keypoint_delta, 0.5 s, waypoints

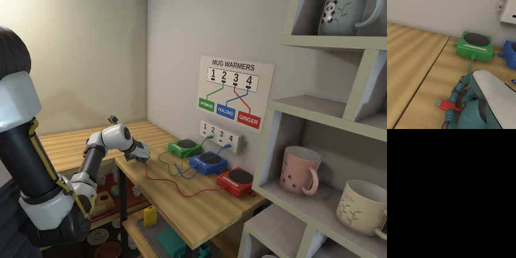R -209 458 817, -29 87 39, 80 0 60, 3, tips 18 33 106, 20 59 108, 7 44 64, -10 41 58, -21 41 52. Base. Camera 472, 3 35 94, 100 -8 0

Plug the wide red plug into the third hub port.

R532430478531501524529500509t501513493i501486492m500501499r499503498l500501499 B500500500
